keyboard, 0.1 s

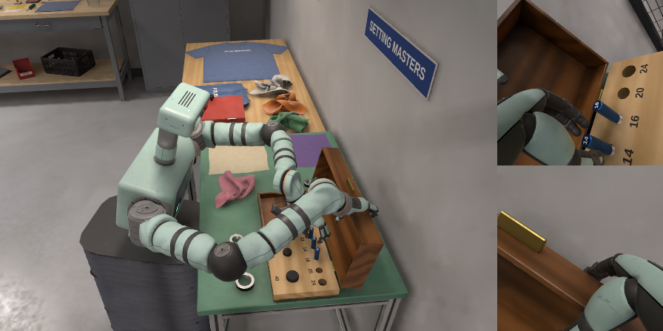R 292 803 820, 12 94 32, 98 -16 10, 81, tips 13 -11 103, 18 91 103, 3 90 105. L 183 911 837, 4 100 0, -86 4 51, 29, tips 13 -18 105, 18 -60 105, 3 -60 105. Base. Camera 1847, -1 60 80, 100 2 0

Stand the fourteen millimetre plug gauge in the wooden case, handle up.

L> r4
